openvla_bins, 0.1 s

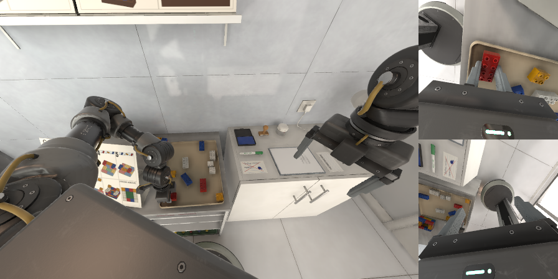R 263 71 320, 0 69 73, 60 58 -55, 110. L -185 264 649, 0 68 73, -9 -73 68, 30. Base. Camera 686, 0 -68 -73

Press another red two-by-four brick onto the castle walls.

128 128 128 128 128 128 255 130 116 123 128 128 128 47 128 128 128
